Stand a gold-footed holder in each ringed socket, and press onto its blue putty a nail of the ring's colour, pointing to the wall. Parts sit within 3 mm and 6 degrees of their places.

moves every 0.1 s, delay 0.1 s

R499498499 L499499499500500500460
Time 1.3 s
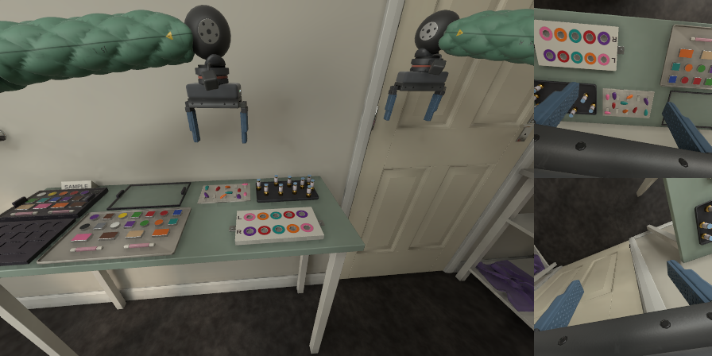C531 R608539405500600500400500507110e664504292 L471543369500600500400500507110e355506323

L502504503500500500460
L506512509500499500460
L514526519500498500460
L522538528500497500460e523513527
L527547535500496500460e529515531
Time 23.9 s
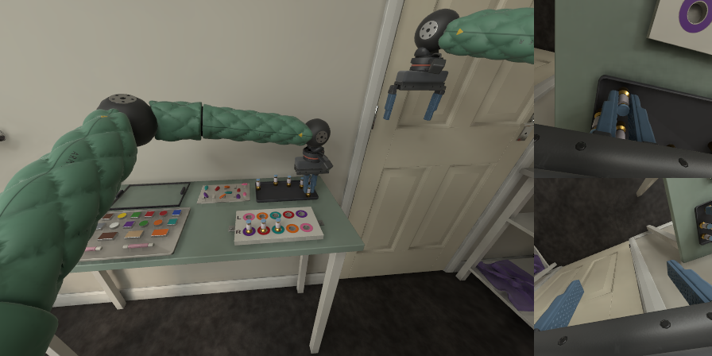C531 R607539404500600500400500507110e663504292 L538602402500600500400500491014e419528362

L485473490
L470481480
L455492472
L447498468
L444499466e449501484
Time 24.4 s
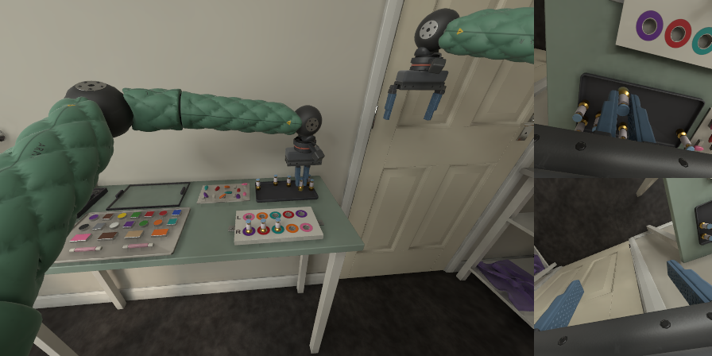C531 R607538404500600500400500507110e663504292 L524592394501600501400501491014e400521356

L444499465499500501500e449500481
L443499464e447501478
L444503465e448507477
L447508467e451511477
L457512473e463513482
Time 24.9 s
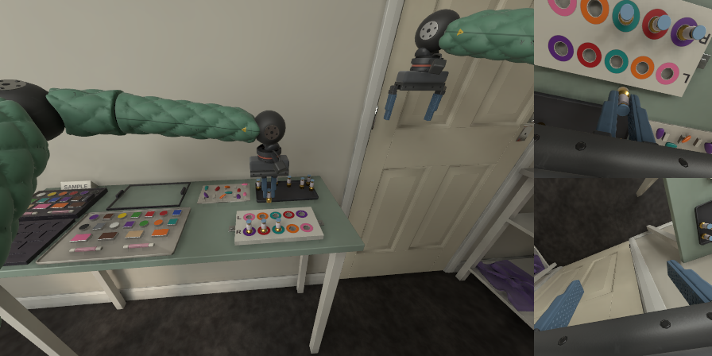C531 R608538404500600500400500507110e664504292 L499593378500600501400500491014e378521346

L472511483e477511489
L487507491e491508497
Le499505501
hold
L499499499
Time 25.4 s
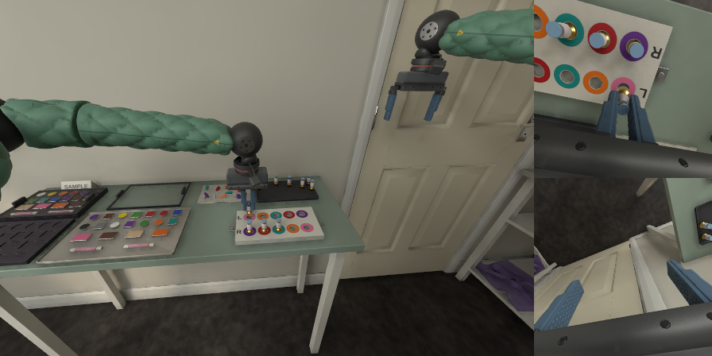C531 R608539404500600500400500507110e664504292 L487598370500600500400500491014e365524340

L498500499
L498503499
L499506500
L500507500
L500506500
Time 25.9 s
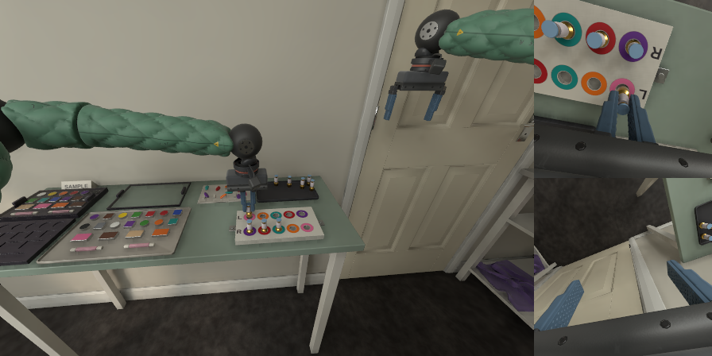C531 R608538404500600500400500507110e664504292 L486599370500600500400500491014e365525340

L499506499
L499505499
hold
L499501499
hold
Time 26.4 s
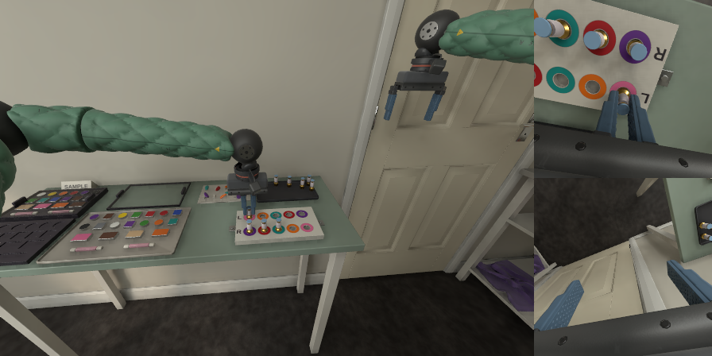C531 R608538404500600500400500507110e664504292 L486602371500600500400500491014e366526341

hold
L499500499
L499499499500500500513
hold
hold
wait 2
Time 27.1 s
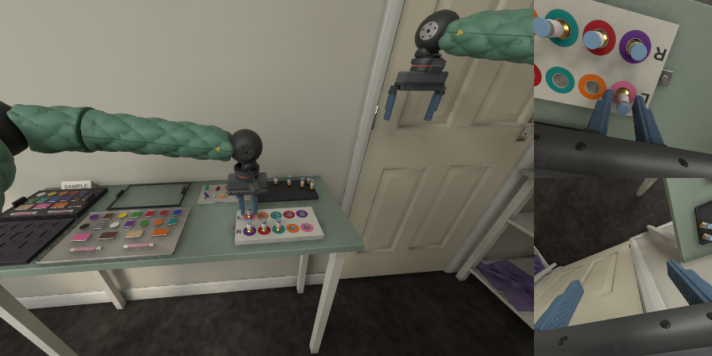C531 R608538404500600500400500507110e664504292 L486602370500600500400500491027e365527340

hold
L499490499
L499481501e501492499
L500476507
L502479515
L504487531
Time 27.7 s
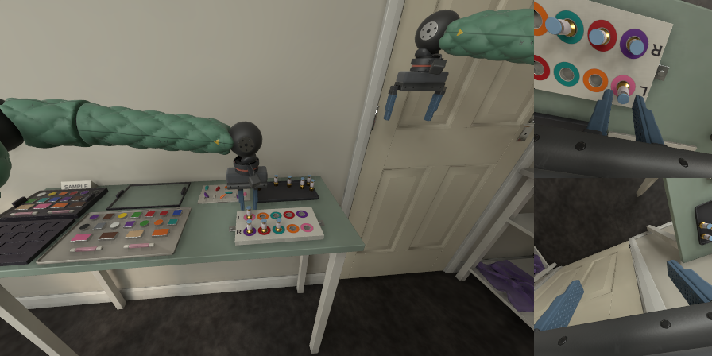C531 R608539404500600500400500507110e664504292 L486596372500600500400500491027e366523340

L505494547e519505514
L506499557e524506517
L507501560e527508519
L507501558e530510520
L507501556e529511519
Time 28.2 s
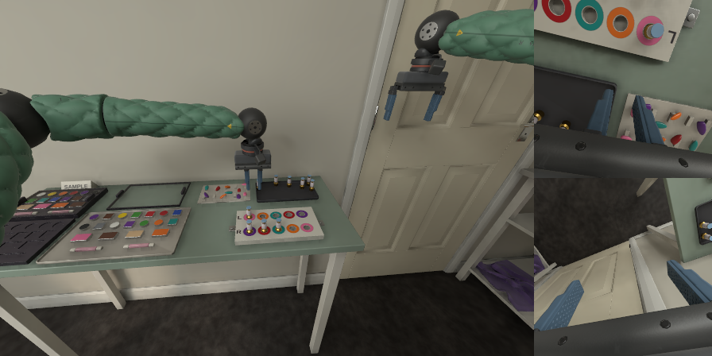C531 R608539404500600500400500507110e664504292 L490593395500600499400500491027e374524345

L505500542e524510515
L503500528e518508511
L500499513e511506507
L500499504e508504505
hold
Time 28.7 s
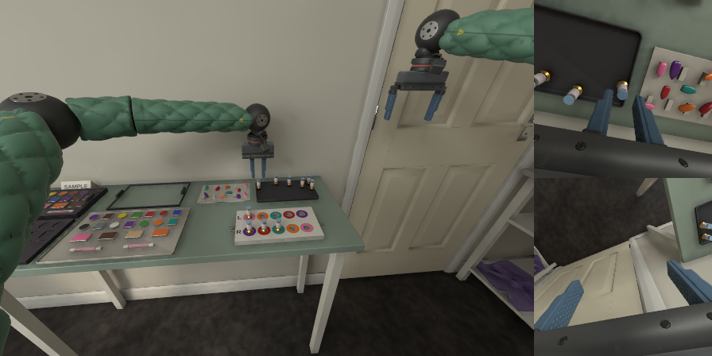C531 R608539404500600500400500507110e664504292 L492594414500600500400500491027e383526350

hold
L499507499
L499515499
L499519499
L499518499
